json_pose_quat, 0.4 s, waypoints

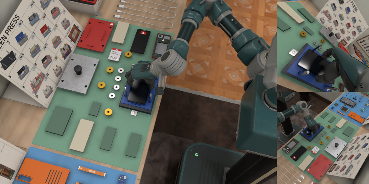R 477 -95 44, 0 -9 -100, 100 -1 1, 67, tips 15 4 124, 24 86 125, 6 86 125, -10 42 56, -22 42 51. Base. Camera 351 498 1051, 11 -48 -87, -97 -26 2
{"arm": {"position": [0.477, -0.095, 0.044], "rotation": [0.035, 0.711, 0.702, -0.032], "gripper": 0.067, "thumb": [0.015, 0.004, 0.124], "index": [0.024, 0.086, 0.125], "middle": [0.006, 0.086, 0.125], "ring": [-0.010, 0.042, 0.056], "little": [-0.022, 0.042, 0.051]}, "base": [0.000, 0.000, 0.000]}

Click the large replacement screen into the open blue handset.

{"arm": {"position": [0.477, -0.096, 0.039], "rotation": [0.036, 0.710, 0.702, -0.032], "gripper": 0.053, "thumb": [0.015, 0.014, 0.124], "index": [0.023, 0.080, 0.125], "middle": [0.006, 0.080, 0.125], "ring": [-0.011, 0.042, 0.056]}}
